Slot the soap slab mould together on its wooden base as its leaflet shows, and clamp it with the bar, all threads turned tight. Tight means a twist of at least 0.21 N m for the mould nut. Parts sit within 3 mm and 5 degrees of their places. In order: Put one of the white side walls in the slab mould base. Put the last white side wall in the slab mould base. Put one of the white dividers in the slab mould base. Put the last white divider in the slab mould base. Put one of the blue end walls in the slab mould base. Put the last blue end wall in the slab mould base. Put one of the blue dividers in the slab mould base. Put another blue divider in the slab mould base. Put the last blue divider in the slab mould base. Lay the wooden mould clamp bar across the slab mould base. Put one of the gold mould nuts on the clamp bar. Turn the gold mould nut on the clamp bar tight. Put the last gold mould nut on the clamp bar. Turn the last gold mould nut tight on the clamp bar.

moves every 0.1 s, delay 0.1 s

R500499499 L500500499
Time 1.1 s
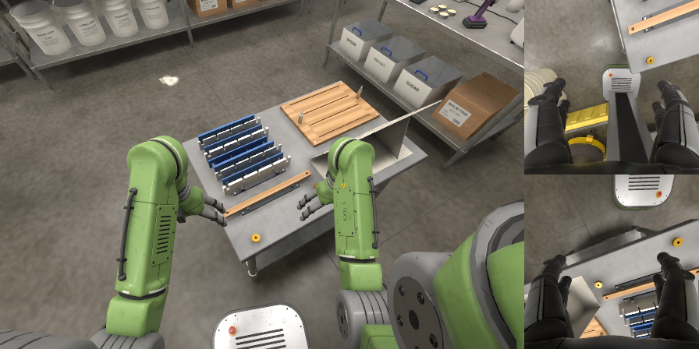C557 R547668330500600500401500484126t518426647i518574647m482574647r482426647e546625256 L457646312500600500599500516126t518574647i518426647m482426647r482574647e449611240 E491557

R498497503t500506500i500494500m500494500r500506500 L496500501
R495494508t500512500i500489500m500489500r500511500 L489502504
R490490517t500511500i500489500m500489500r500511500 L480504509
R486485526t500509499i500490499m500490499r500511499 L471507514
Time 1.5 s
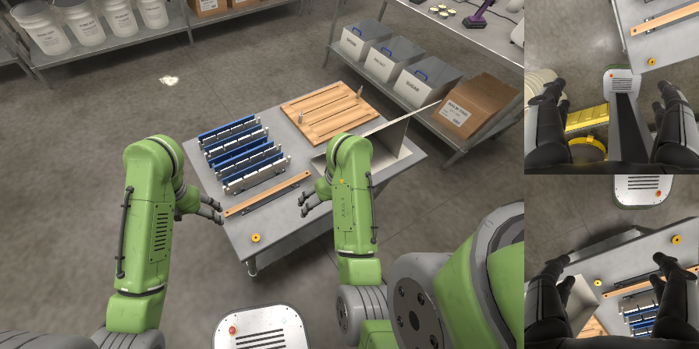C557 R546666333500600500401500484114t518435647i518565647m482565647r482435647e546625258 L453647313500600500599500516126t518574647i518426647m482426647r482574647e449611241 E491557

R484482530t500506500i500489500m500489500r500511500 L464509518
R483481530t500505500i500489500m500489500r500511500e496484532 L458510521
R486485524t500506500i500488500m500488500r500512500e496485525 L456510522
R491489517t500507500i500489500m500489500r500511500e497489518 L456510522
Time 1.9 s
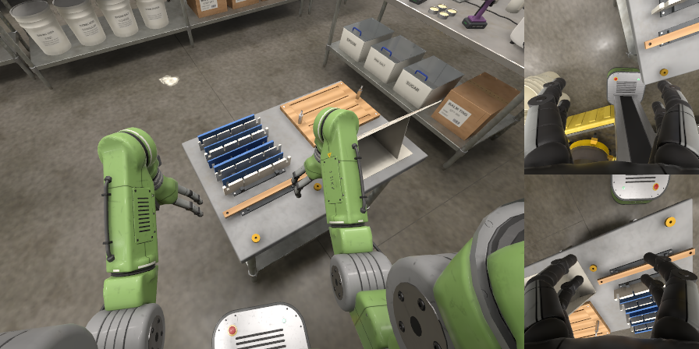C557 R539659346500600499401500484093t518443647i518553647m482553647r482448647e545620271 L437652322501600499599500516126t518574647i518426647m482426647r482574647e448613248 E491557

R495493508t500508500i500489500m500489500r500511500e498493509 L459510519
Rt500508500i500488500m500488500r500512500 L463508517
Rt500508500i500488500m500488500r500512500 L471506513
R501499499t500509500i500488500m500488500r500512500 L481503508
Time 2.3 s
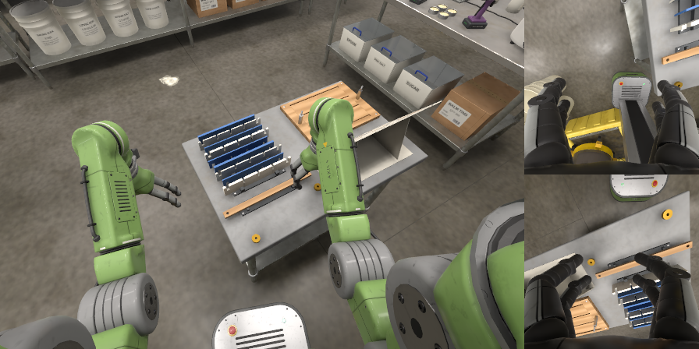C557 R537657349500600500401500484067t518454647i518537647m482537647r482463647e545617275 L419657331501600499599499516126t518574647i518426647m482426647r482574647e441615261 E491557

Rt500509500i500488500m500488500r500512500 L490502504
Rt500511500i500488500m500488500r500512500
Rt500512500i500487500m500487500r500513500
Rt500512500i500489500m500489500r500511500 L500498499
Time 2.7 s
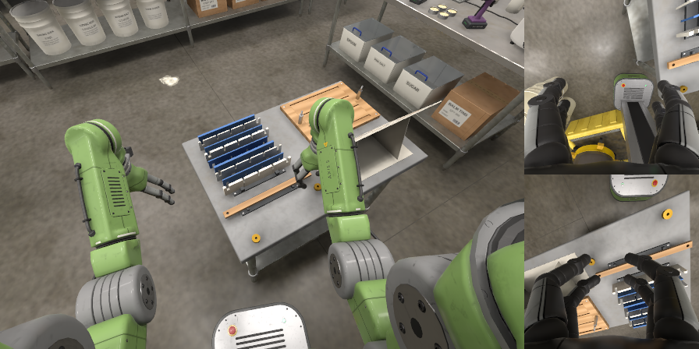C557 R537657349500600500401500484044t518465647i518525647m482525647r482475647e544617275 L416657332500600499599500516126t518574647i518426647m482426647r482574647e440615262 E491557

Rt500512500i500494500m500494500r500506500
Rt500512500i500496500m500496500r500504500
Rt500504499i500492498m500492498r500508498
R500499498t500514495i500477490m500477490r500523490 Le502487496
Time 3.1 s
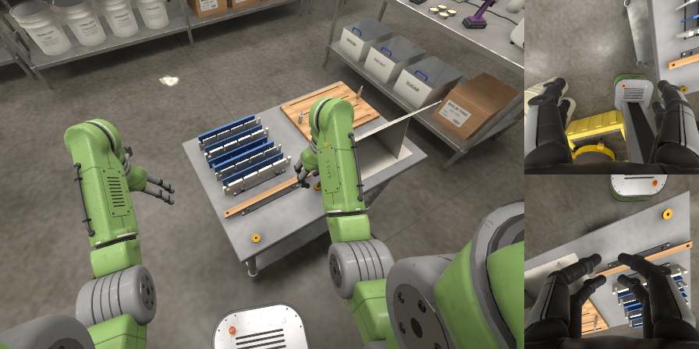C557 R537657349500600500401500484020t518480647i518516647m482516647r482484647e544617276 L416657332500600500599500516126t518574647i518426647m482426647r482574647e440615262 E491557

Rt500504500i500501500m500501500r500499500 L501499498
Rt500509497i500492496m500492496r500508496
Rt500497502i500512504m500509503r500491503
Ri500508503
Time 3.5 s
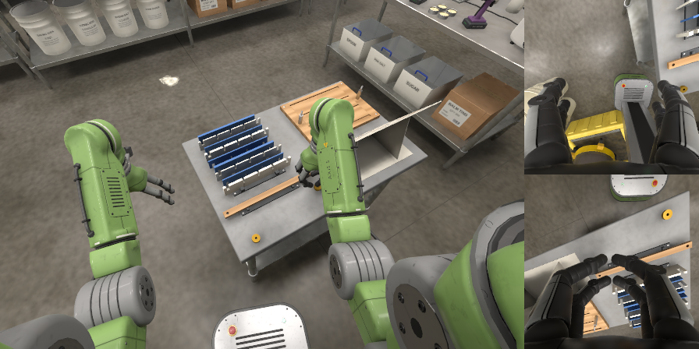C557 R537657349500600500401500484002t518488644i518506643m482508644r482493644e544617275 L416657332500600500599500516126t518574647i518426647m482426647r482574647e440614262 E491557

B500501499
B500504494
B499511484
B498519472
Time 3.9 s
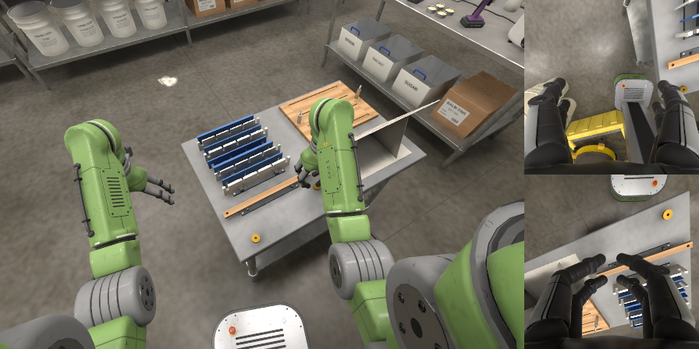C557 R537657349500600500401500484014t518485646i518515647m482515646r482485646e543617275 L416657332500600500599500516126t518574647i518426647m482426647r482574647e439614261 E491557

B498526462
B498533452
B498539443
B498544436
